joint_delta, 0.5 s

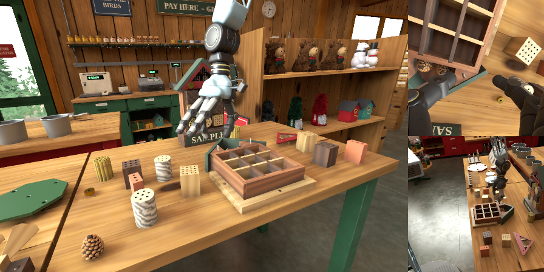R joints 15 68 13 96 -3 21 -88, 690 -2 135, -6 20 -98, 15 97 18, 61, tips 0 -45 176, 30 121 161, 0 39 177, -30 119 161. Torso joints 861. Base. Camera 317 434 325, 66 -67 -33, -72 -69 -5

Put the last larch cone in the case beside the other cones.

R300493413492691501872504t500503500i500504496m500504500r500505495 B500500500
